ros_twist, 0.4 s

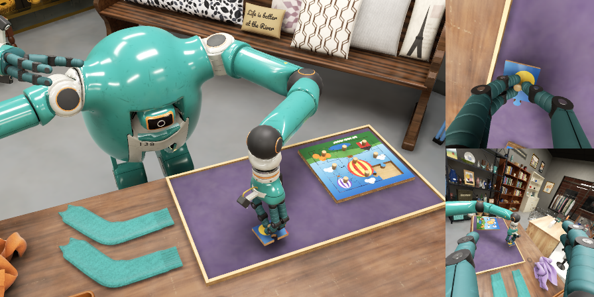R 369 -234 439, 53 84 -12, 81 -46 36, 126, tips 0 -75 146, 12 74 147, -12 74 147. L 619 113 57, 15 2 -99, -96 -22 -15, 2, tips 0 11 145, 12 -7 147, -12 -10 147. Base. Camera 1187 -259 873, -69 31 -65, 42 91 -2

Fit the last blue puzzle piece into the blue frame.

right_twist: {linear: {x: 0.000, y: 0.000, z: 0.000}, angular: {x: 0.00, y: 0.00, z: 0.00}}
right_gripper: {position: 0.126}
right_thumb: {thumb_x: 0.000, thumb_y: 0.000, thumb_z: 0.000}
right_index: {index_x: 0.000, index_y: 0.000, index_z: 0.000}
right_middle: {middle_x: 0.000, middle_y: 0.000, middle_z: 0.000}
left_twist: {linear: {x: -0.017, y: 0.124, z: 0.076}, angular: {x: -0.03, y: -0.82, z: 0.90}}
left_gripper: {position: 0.000}
left_thumb: {thumb_x: 0.000, thumb_y: 0.000, thumb_z: 0.000}
left_index: {index_x: 0.000, index_y: 0.000, index_z: 0.000}
left_middle: {middle_x: 0.000, middle_y: 0.000, middle_z: 0.000}
cmd_vel: {linear: {x: 0.000, y: 0.000}, angular: {z: 0.000}}
